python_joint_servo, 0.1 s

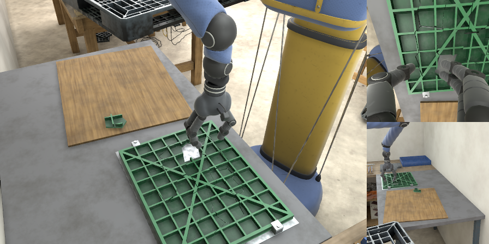R joints 95 16 -125 110 -58 -9 -150, 624 -13 59, 3 -2 -100, 88 -48 3, 59, tips 0 -42 176, 15 40 178, -15 40 178. Torso joints 877. Base. Camera 1216 430 754, -55 -52 -65, -68 73 0
arm.servo_j([1.654, 0.274, -2.183, 1.925, -1.013, -0.149, -2.618])
arm.gripper.move(0.059)
arm.move_thumb(0.000, -0.042, 0.176)
arm.move_index(0.015, 0.040, 0.178)
arm.move_middle(-0.015, 0.040, 0.178)
torso.move(0.877)
base.move(0.000, 0.000, 0.000)

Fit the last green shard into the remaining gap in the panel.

arm.servo_j([1.659, 0.273, -2.183, 1.930, -1.016, -0.156, -2.613])
